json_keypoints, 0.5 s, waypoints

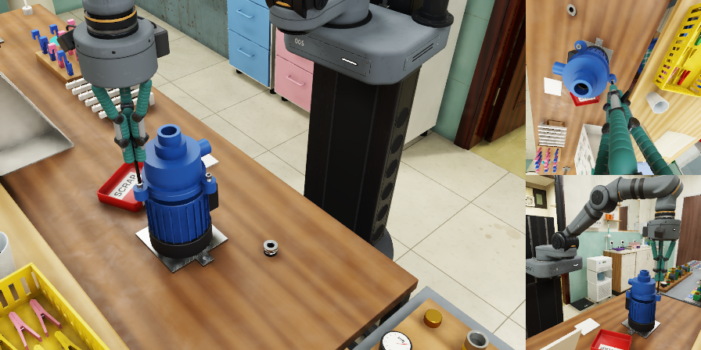R 677 67 226, 1 0 -100, 60 80 0, 4. Base. Camera 1048 639 732, -58 -50 -64, -66 75 1
{"arm": {"points": [676.6, 67.1, 345.8, 670.1, 57.7, 225.7, 684.3, 76.7, 225.8]}, "base": [0.0, 0.0, 0.000]}

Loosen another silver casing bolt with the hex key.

{"arm": {"points": [677.6, 67.5, 348.9, 670.9, 60.7, 228.8, 685.7, 74.1, 228.9]}, "base": [-0.1, -0.4, 0.000]}
